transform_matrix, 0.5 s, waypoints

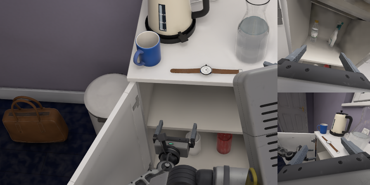R 368 37 493, 46 88 -14, 86 -40 33, 110. L 404 281 182, 98 -9 -20, -8 -99 7, 110. Camera -414 151 1503, 58 17 -80, 15 -98 -11
right matrix: -0.232 0.856 0.462 0.368 0.269 -0.400 0.876 0.037 0.935 0.327 -0.137 0.493; gripper: 0.110
left matrix: 0.203 -0.080 0.976 0.404 0.054 -0.994 -0.093 0.281 0.978 0.072 -0.198 0.182; gripper: 0.110

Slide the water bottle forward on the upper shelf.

right matrix: -0.231 0.856 0.462 0.368 0.269 -0.400 0.876 0.037 0.935 0.327 -0.137 0.469
left matrix: 0.203 -0.083 0.976 0.405 0.055 -0.994 -0.096 0.281 0.978 0.073 -0.197 0.156
